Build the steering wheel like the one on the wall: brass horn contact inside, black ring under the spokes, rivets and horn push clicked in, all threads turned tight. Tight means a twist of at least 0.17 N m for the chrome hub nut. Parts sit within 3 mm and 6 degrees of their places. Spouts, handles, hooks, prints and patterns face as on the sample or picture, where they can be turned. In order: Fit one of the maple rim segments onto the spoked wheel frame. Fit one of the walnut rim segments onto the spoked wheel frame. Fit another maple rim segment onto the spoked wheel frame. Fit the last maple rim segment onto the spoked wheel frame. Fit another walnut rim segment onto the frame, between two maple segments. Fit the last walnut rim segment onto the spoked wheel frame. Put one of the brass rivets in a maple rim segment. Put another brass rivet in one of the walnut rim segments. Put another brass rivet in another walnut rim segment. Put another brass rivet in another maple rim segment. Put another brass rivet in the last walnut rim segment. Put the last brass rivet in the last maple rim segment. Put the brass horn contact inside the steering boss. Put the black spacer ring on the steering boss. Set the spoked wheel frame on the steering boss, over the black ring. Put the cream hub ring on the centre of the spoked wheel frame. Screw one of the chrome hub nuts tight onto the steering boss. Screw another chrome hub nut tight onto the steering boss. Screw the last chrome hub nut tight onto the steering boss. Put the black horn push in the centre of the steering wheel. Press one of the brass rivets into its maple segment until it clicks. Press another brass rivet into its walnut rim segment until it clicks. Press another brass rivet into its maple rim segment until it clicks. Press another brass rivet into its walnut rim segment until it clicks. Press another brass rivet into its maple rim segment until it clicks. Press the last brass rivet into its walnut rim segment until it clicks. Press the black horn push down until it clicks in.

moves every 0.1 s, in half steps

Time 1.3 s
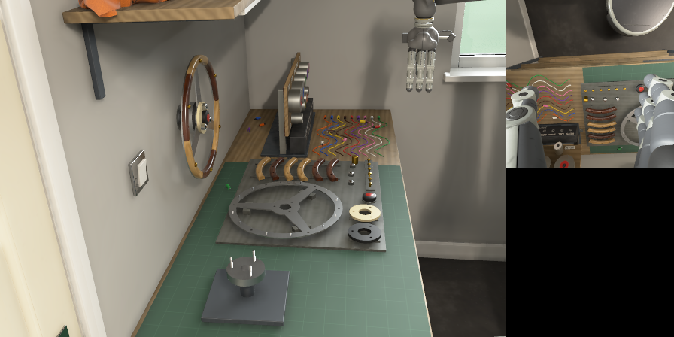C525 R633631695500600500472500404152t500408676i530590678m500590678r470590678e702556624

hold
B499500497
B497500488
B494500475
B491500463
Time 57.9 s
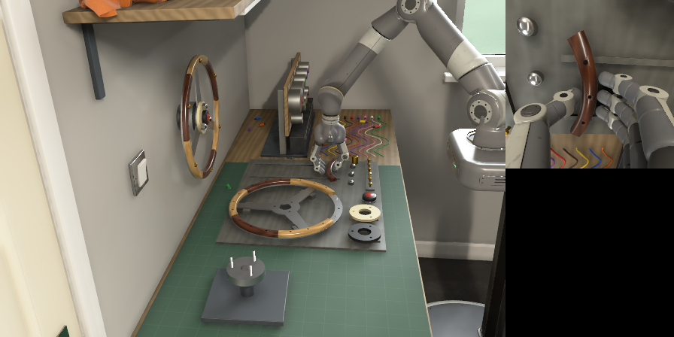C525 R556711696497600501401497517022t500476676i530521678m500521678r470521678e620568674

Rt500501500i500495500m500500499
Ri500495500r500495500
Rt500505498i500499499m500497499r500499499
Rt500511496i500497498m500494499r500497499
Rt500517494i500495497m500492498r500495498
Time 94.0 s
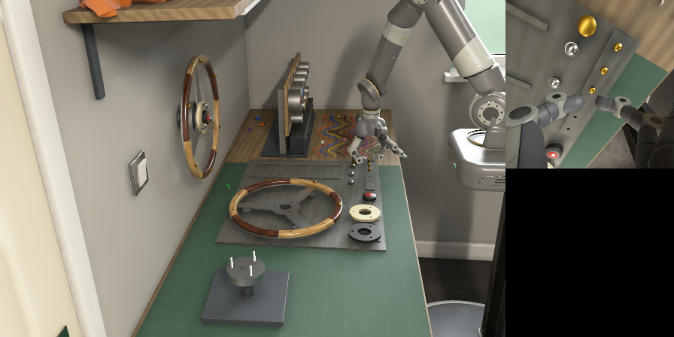C525 R592706689499600500597501524015t500480658i530624657m500518660r470625657e619552646

hold
hold
hold
hold
hold
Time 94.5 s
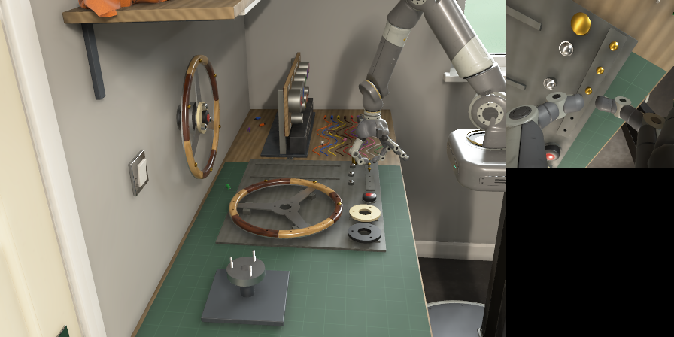C525 R593706689500600500597500524015t500480658i530624657m500518660r470625657e619552646

R499512502
R499524502
R499526502
R499522502
R500512500
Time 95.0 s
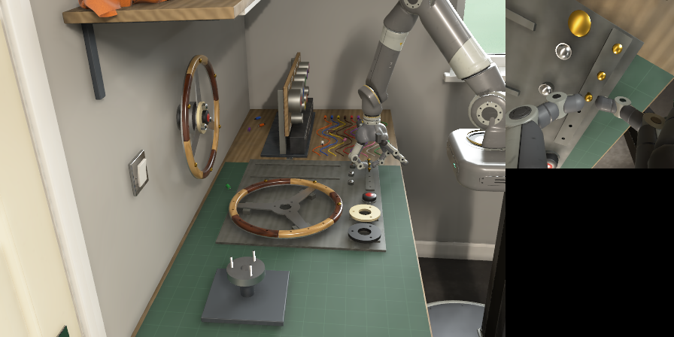C525 R593711690500600500597500524015t500480658i530624657m500518660r470625657e616555649

hold
hold
Rt500505499m500496500
Rm500495500
hold
Rt500504500m500495500
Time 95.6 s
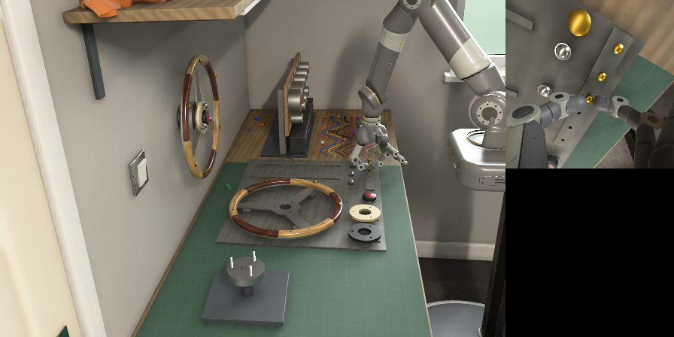C525 R593712690500600500597500524007t500484658i530624657m500514660r470625657e616555650

Rm500495500
Rt500499500m500499500
Rt500500499i500499501m500497498r500498501
Rt500503497i500493506m500494496r500494505
Rt500505497m500492495r500493506
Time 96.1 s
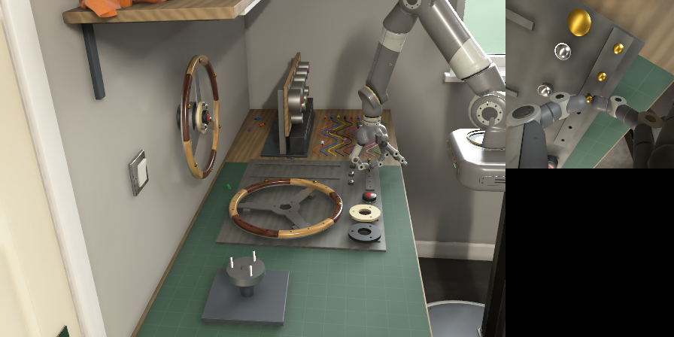C525 R593712690500600500597500524005t500484658i530623659m500512660r470622659e616555650

Ri500492506r500492506
Rt500506497i500492506m500491496r500492506
Ri500492506r500492506
Ri500492505r500492505
R500498500i500492505r500492505
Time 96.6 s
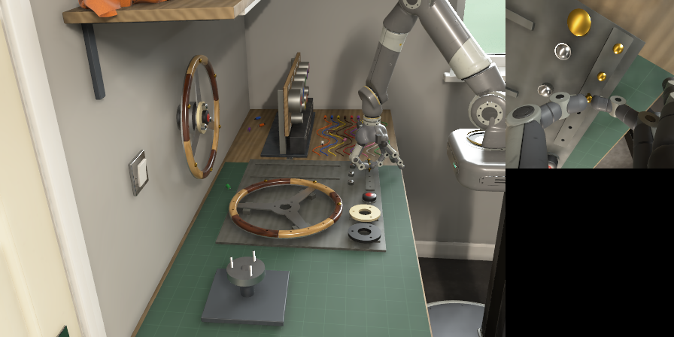C525 R593712690500600500597500524004t500484658i530610668m500512660r470610668e616555650

R500484500i500492505r500492505
R499468497i500492505r500492505
R494452488i500492504m500491495r500492504
R486446478500502500500
R466456451500506500500
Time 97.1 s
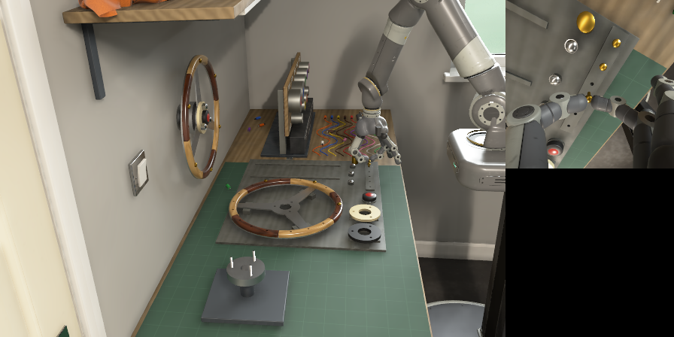C525 R591702687499600500597501523004t500484658i530598675m500512660r470598675e621550642

R448472422501508498500i500496501r500497501
R439488405499510497500
R436498401498510499500
R437500404500508500500
R438500402500508500500e485502453
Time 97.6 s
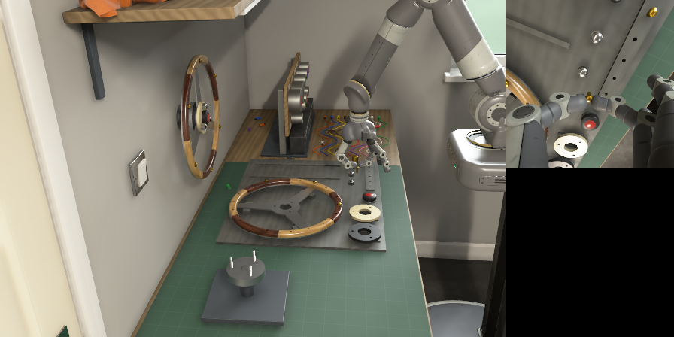C525 R575698662500600500599500515004t500484658i530594676m500512660r470595676e618548625

R437502399500510500500
R436502401499510502500
R436500401499510502500
R438500402499510502500
R438502402497508501500
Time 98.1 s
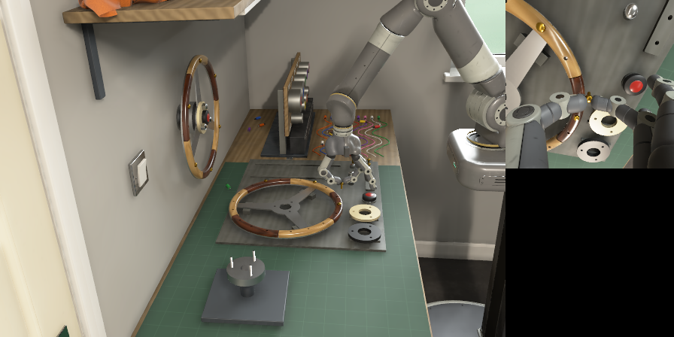C525 R558699635500600501600500505004t500484658i530594676m500512660r470595676e612551610

R435500403497508501500
R437500404500508500500
R438502402500510500500
R436504401499510502500
R437504404499508502500e480534435
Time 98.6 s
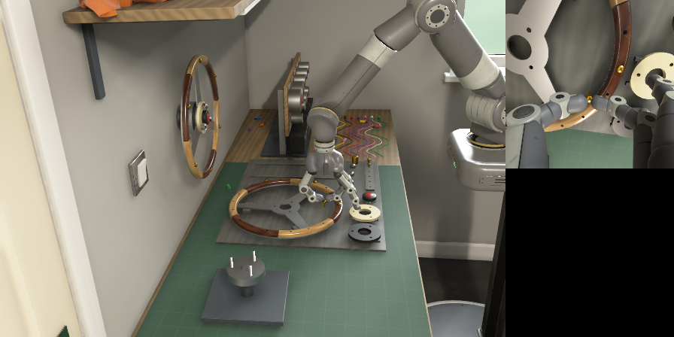C525 R540699607500600500600500496004t500484658i530594676m500512660r470595676e606558595

R442504408499508502500e485542420
R445504414499508502500e489548415
R457506436499506502500e493542430
R473508459499504502500e495532454
R488504483e500516478
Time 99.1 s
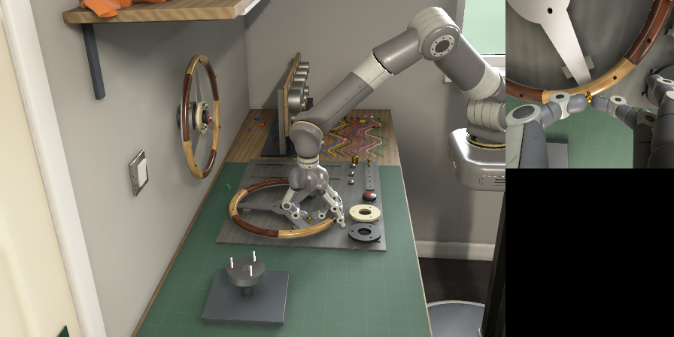C525 R527701587500600500599500489004t500484658i530594676m500512660r470595676e603570575

R497500496
hold
hold
R502506501502500501500
R504512500504500500500e501512479
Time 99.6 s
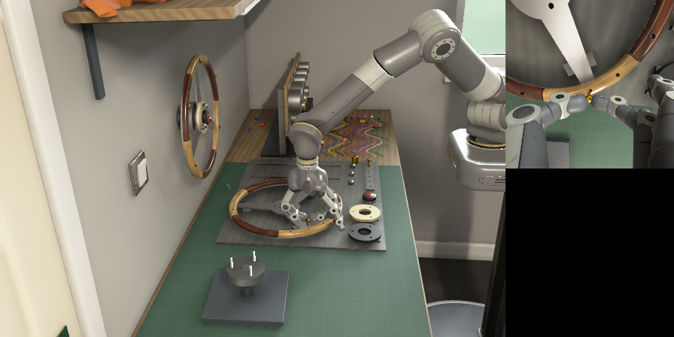C525 R527702586499600501599501489004t500484658i530594676m500512660r470595676e603570574

R504514500e501516474
R500514500e500516482
R500512500e497512492
R499512502e495508497
R500514500e492508498
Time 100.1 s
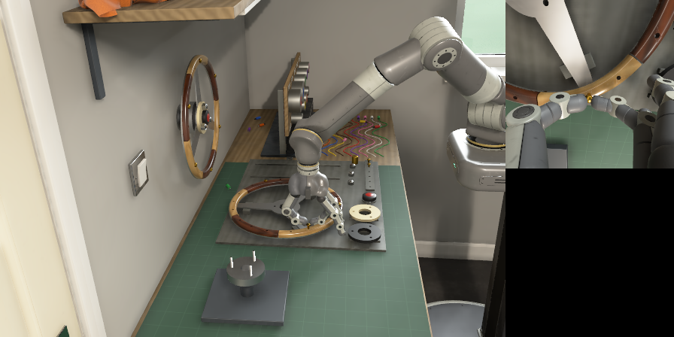C525 R527705586500600502599500489004t500484658i530594676m500512660r470595676e603574570

R500516500e494508499
Re496504500
R501502503
hold
hold
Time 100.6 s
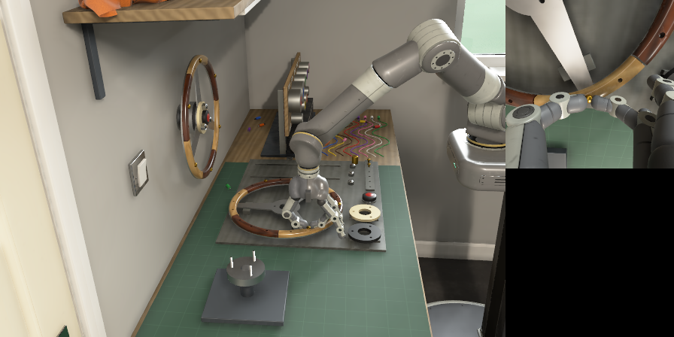C525 R527707586500600502599500489004t500484658i530594676m500512660r470595676e602575570

R500498500t500504498m500493496
R500496500t500501499m500498499
Rt500499500m500501500
Rt500498500m500502500
R500498500t500496500m500504500
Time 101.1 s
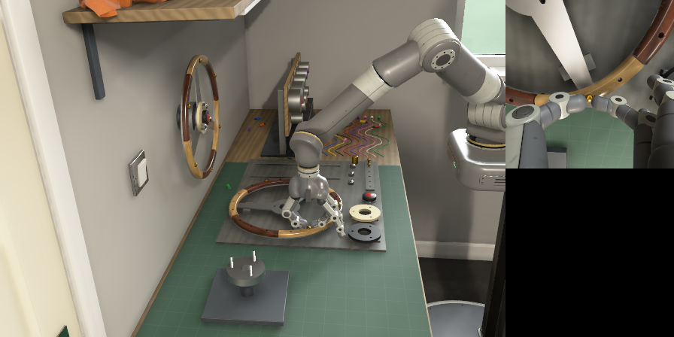C525 R527707586500600502599500489007t500483658i530594676m500513660r470595676e602575570

Ri500512495m500505500r500511494
Ri500520489r500517491
Ri500517490r500517490
R502490505i500516489r500515490
R506474512500498500500i500512491r500513490
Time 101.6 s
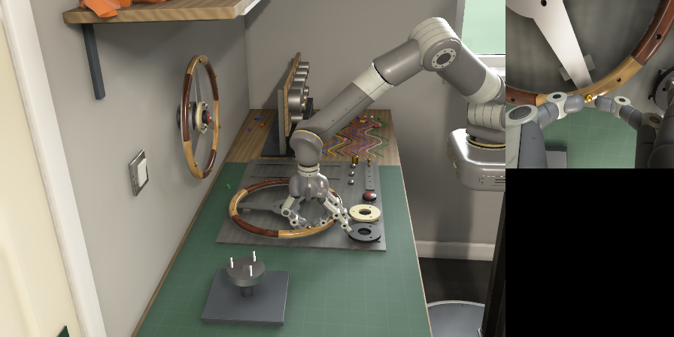C525 R528705587500600502599500489014t500480658i530617663m500517660r470616664e602574570

R519468531500496500500i500510493r500510492
R539476563501492498500i500506495r500506495
R552488587501488498500r500503497
R558496598501486498500
R560498602501488498500r500501499
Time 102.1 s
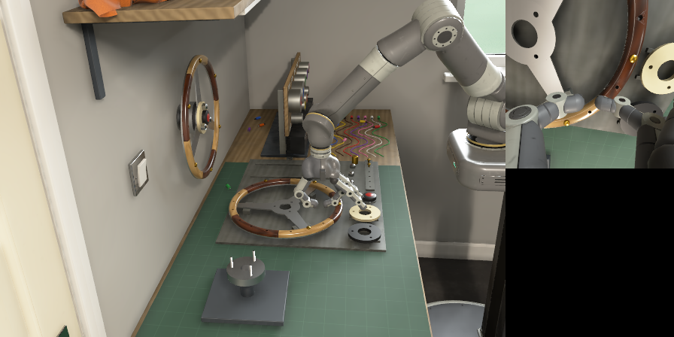C525 R540701608500600502600500499014t500480658i530624657m500517660r470624657e606564580

R559500599501488498500
R559500599503486499500r500501500
R561500600503486499500
R561500600501488498500
R560500602501488498500
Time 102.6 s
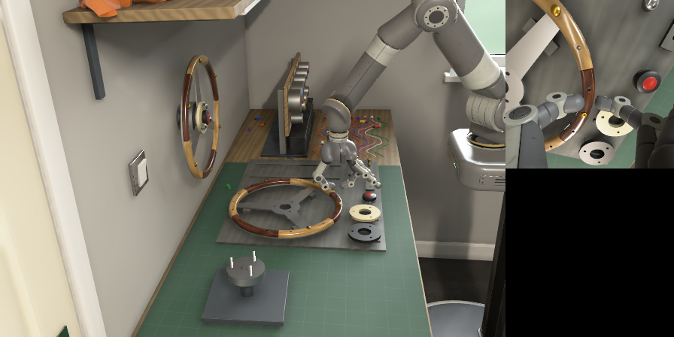C525 R557701635500600503599500512014t500480658i530624657m500517660r470625657e608556596

R559500601503488499500e508480568
R559500599502488501500e510482569
R561500600500488500500e509488566
R560500602501488498500e508492563
R559500601501486498500e508494563
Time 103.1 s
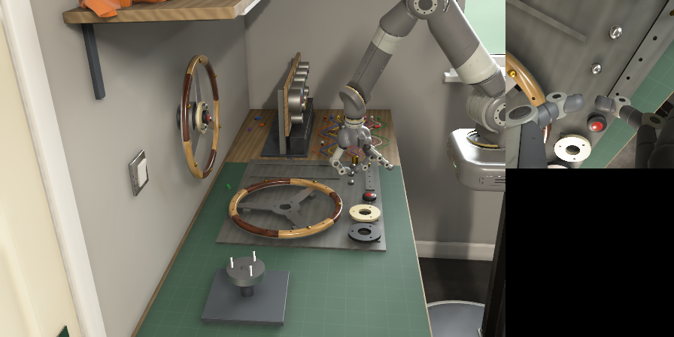C525 R573701664499600504597500525014t500480658i530624657m500517660r470625657e611552615

R558498598503486499500e509496564
R559500599503488499500
R561500600503488499500
R558504596501488498500
R554510592501488498500
